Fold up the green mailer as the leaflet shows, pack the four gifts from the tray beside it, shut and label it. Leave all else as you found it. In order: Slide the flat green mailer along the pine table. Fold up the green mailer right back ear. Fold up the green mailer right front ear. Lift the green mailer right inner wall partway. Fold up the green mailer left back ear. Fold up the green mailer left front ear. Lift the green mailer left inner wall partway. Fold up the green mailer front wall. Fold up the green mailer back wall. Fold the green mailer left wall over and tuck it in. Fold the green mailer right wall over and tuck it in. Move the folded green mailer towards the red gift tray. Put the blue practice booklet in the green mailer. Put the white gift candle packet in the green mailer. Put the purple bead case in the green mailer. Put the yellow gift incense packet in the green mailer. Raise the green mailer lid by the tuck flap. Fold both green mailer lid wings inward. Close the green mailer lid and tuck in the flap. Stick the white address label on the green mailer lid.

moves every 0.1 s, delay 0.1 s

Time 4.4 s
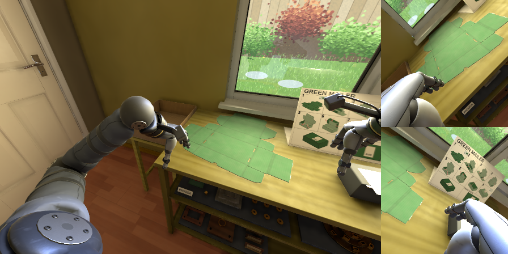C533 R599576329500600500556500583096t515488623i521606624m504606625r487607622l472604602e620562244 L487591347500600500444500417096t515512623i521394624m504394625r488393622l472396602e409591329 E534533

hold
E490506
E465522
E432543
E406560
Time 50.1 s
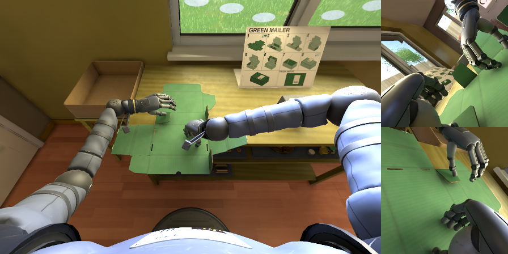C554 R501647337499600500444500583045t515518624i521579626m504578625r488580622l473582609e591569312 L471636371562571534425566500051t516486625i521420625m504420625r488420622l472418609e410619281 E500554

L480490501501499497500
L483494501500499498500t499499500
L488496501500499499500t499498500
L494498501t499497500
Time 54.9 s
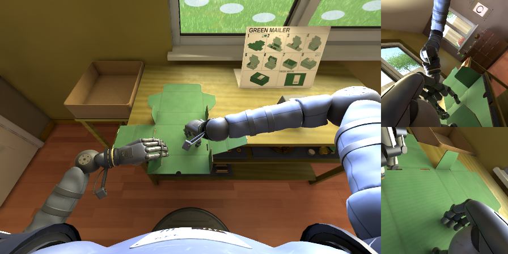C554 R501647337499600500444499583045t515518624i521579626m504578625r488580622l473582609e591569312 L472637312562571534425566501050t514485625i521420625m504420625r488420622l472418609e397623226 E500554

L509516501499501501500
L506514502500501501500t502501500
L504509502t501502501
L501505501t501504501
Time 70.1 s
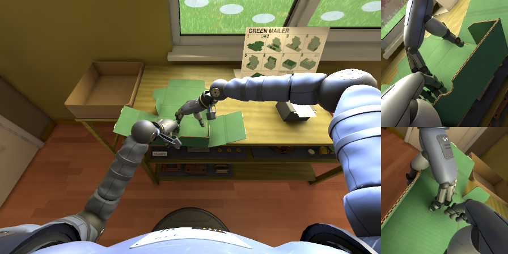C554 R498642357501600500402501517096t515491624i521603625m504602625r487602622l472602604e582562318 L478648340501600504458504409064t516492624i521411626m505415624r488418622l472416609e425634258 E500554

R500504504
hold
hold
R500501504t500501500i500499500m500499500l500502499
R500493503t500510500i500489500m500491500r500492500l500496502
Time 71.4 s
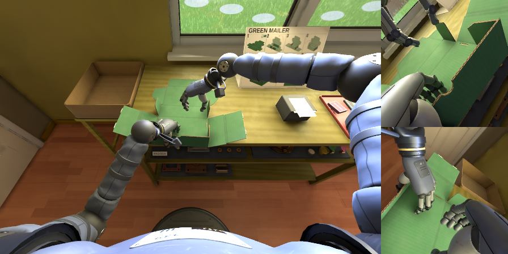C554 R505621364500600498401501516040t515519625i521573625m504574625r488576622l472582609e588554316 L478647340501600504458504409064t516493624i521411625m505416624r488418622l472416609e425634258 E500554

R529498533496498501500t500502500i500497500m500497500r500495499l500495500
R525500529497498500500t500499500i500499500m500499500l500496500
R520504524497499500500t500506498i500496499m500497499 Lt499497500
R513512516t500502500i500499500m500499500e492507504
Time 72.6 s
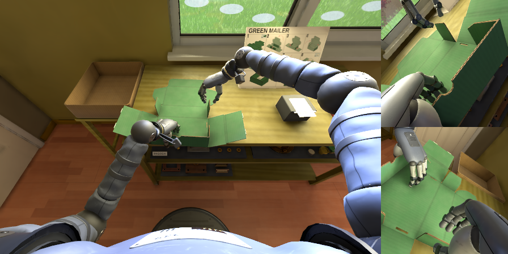C554 R520627378499600492401500513029t515525624i521569625m504569625r488570621l472572609e584563317 L478647340502600504458505409064t516493624i521412625m505416624r488418622l472416609e425634258 E500554

R500510503r500496500l500495500
R500516501499501500500t500504500i500495500m500495500r500496500l500495500
R500518501499502500500i500495500m500495500r500496500l500495500 Lt499493500
R501518501t500503500i500495500m500495500r500496500l500495500 Lt499495500i500502500
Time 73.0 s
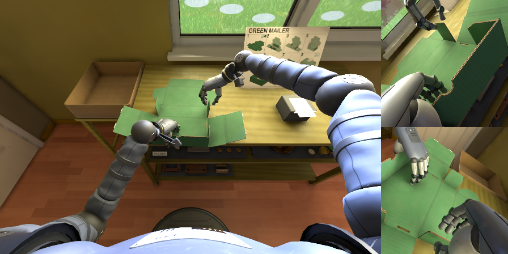C554 R520632378499600492401500514020t515529624i521563625m504564625r488565621l472566609e584565317 L478647340501600504458505409064t516492624i521412625m505416624r488418622l472416609e425634258 E500554

R501517501500502500500i500495500m500495500r500496500l500495500 Lt499496500m499500501
R500515501t500503500i500495500m500495500r500496500l500495500 Li500501500
R500509502t500503500i500495500m500495500r500496500l501495500 Lt499497500
R499505503499500500500t500503500i500495500m500495500r500496500l501495500
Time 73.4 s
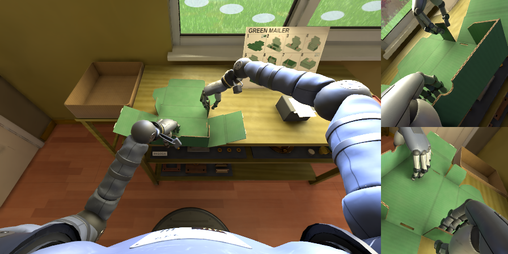C554 R521637377499600492401500516010t515532624i521557625m504558625r488560621l472560609e584568316 L478647340501600504458504409065t516493624i521412625m505416624r488418622l472416609e425634258 E500554

Rt500503500i500495500m500495500r500496500l500495500
Rt500503500i500495500m500495500r500496500l500495500
Rt500504501i500496500m500496500r500496500
Rm500499500r500496500 Lt499497500i500500501
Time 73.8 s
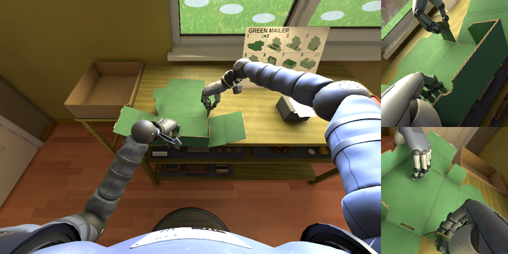C554 R520637377499600492401500516002t515535624i521552626m504553626r488555621l472554609e584568316 L478647340501600504458504409065t516493624i521412625m505416624r488418622l472416609e425634258 E500554

Rt500503499i500497499m500499499r500492500l500495500
R500503503t501510496i499495497m500497498
Rt501516493i499492496m500495497r500498499
Rt502518493i499494497r501496498 Lt499497501
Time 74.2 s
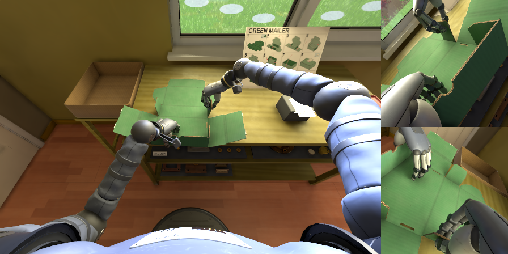C554 R521637377499600492401500516000t515535624i521548624m504551624r487552622l472550610e584568316 L478647340502600504458505409065t516494624i521412626m504416625r488418622l472416609e425634258 E500554

Rt502518493
R500502503501500500500r501497499
R499501499507500499500t502517494i500494498 Lt499492500i500502500m500501501
R498499494513499497500r501496498e523484491 Lt499490500i500503500
R498498491516498497500m501496499l501498499e524482491
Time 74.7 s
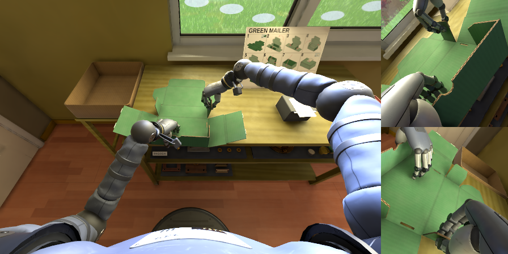C554 R520636376500600500401500515000t515536624i521549625m504551625r487552622l471550610e589565314 L478647340502600504458505409064t516493624i521412625m505416625r488418622l472416609e425634258 E500554

R498499491517498498500e521481491
R498500491518499498500e519482491
R498501490517499497500e514479493
R498501490515498498500e506479497 Lt499493500
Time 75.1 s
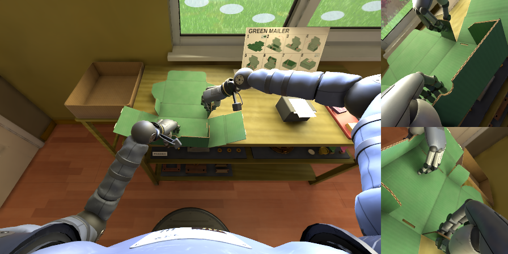C554 R520635372504596527401500513000t515536624i521549625m505551625r487552622l472548609e597557311 L478647340502600505458505409064t516492624i521412625m505416624r488418622l472416609e425634258 E500554

R498503491514498498500e505484497 Lt499495500i500502500m499501501
R498504490513498498500e508496495 Lt499496500i500501500m499500501
R497505490512498499500
R497505491513498499500 Lt499497500
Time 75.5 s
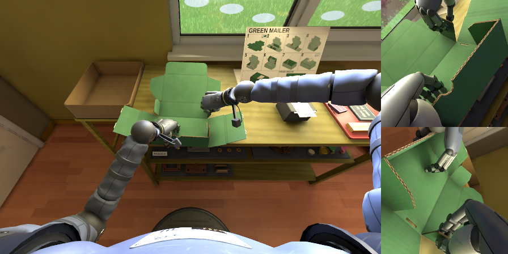C554 R519635368505588548400500509000t515536624i521549625m505551625r488551622l472548609e601555308 L478647340502600504458505409064t516493624i521412625m505416624r488418622l472416609e425634258 E500554

R498506491514498499500
R498508491516498499500
R498510489517499499500t503516494m500496497r500498499l501500500 Li500500501
R499511487516499498500 Lt499497500
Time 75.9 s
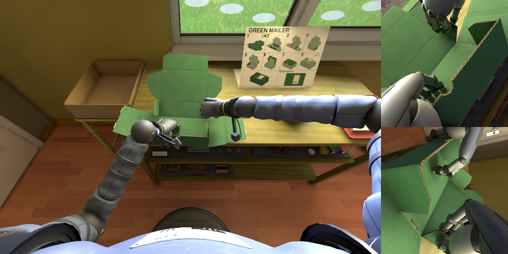C554 R518636365504574567400500506000t515537624i521550625m505551625r488550621l472548609e608573300 L478647340502600504458505409065t516493624i521412625m505416624r488418622l472416609e425634258 E500554

R499514487511499499500
R499517487506499500500 Lt499496501i500501500
R499519488 Lt499494501
R499519491 Li500502500
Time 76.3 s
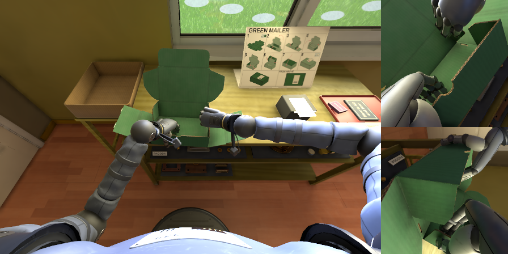C554 R518639359503562578400500504000t514536624i521549625m504550624r487550621l472549609e610584293 L478647340502600504458505409065t516494624i521412626m504416625r488418622l472416609e425634258 E500554

R500518495 Lt499491500i500503500m500501501
R500518498t507517494m500498500l499499500
R501518500
R502519502
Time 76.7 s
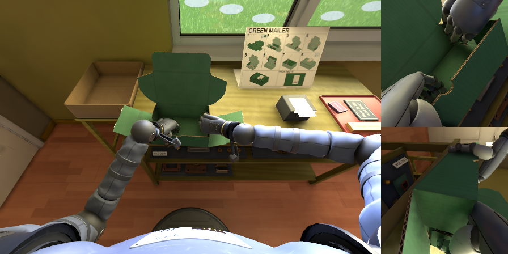C554 R517643357503562579400500504000t513536624i521550625m504550624r487550621l473549609e610587292 L478647341502600504458505409064t516492624i521411625m505415624r488418622l472416609e425634259 E500554

Rt504516495i499492497m500497499l500499500
R503517503
R503517503 Lt499494500m499502501
hold
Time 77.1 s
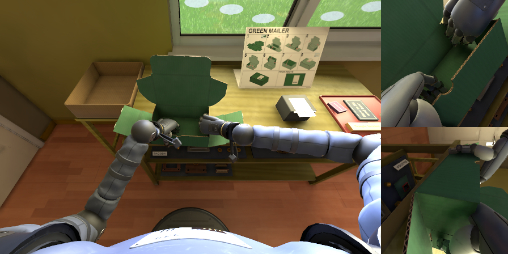C554 R517644357503564577400499504000t512537624i521550625m504550624r487550621l472549610e610587293 L478647341501600504458505409064t516492624i521411625m505415624r488418622l472416609e425634259 E500554

Lt499495500i500503500
L498513502t499496500i500502500m499500501r500499500l500499500
L498503502t499503501i500497501m499495502r500493500l500493499
L498488502t499510500i500493500m499489501r500486500l500490498
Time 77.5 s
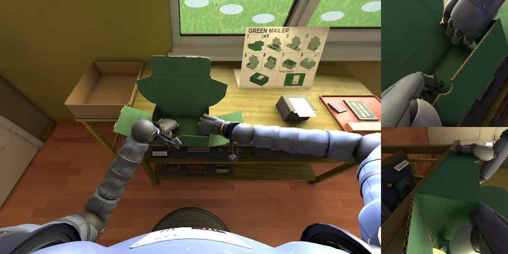C554 R517644356502564576400499504000t512537624i521550625m504550624r487550621l472549610e610586293 L478647340501600503458503409064t516491624i521411625m505414625r488418622l472416609e425634260 E500554

L499469503t499513500i500491500m500488500r500485500l500489497
L499459502497501500500t500510499
L495459501499503500500l500495498
L486467501500505499500m500499500l500497499
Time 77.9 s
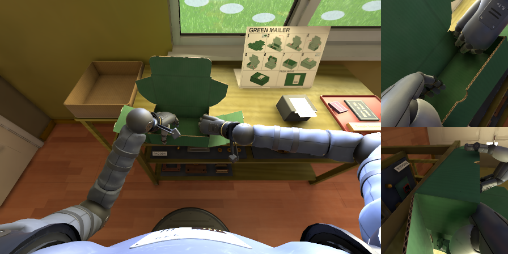C554 R517644356502565576400499504000t512537624i521550625m504550624r487550621l473549610e610586292 L476633340500600500457500410087t515504624i521402625m504402625r487402622l472404606e426631269 E500554

L474478502501507498500
L463488502502510497500
L456496502503512497500
L452500502504513497500
